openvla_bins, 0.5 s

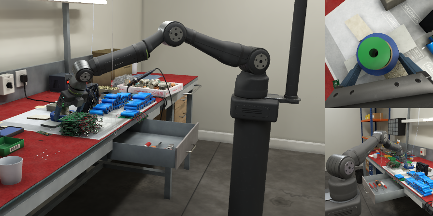R -403 28 1616, -39 78 49, 62 -18 77, 105. Camera 568, 2 -97 -24

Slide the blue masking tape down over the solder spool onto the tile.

129 125 126 128 128 128 255
